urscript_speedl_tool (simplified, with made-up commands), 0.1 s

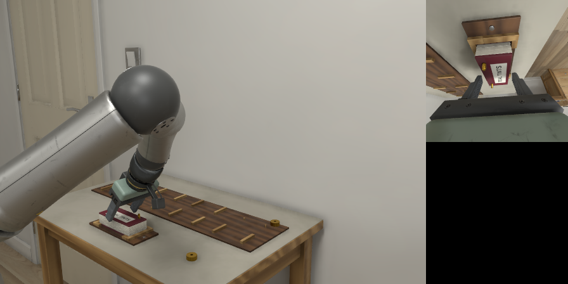R -240 415 1008, -45 80 40, -67 0 -74, 67. Base. Camera 466, 0 22 97, 100 1 0

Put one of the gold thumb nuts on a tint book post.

speedl(in_tool([0.009, 0.000, -0.078, 0.09, 0.24, -0.23]), a=5)
rq_move(100)
set_base([0.000, 0.000, 0.00])
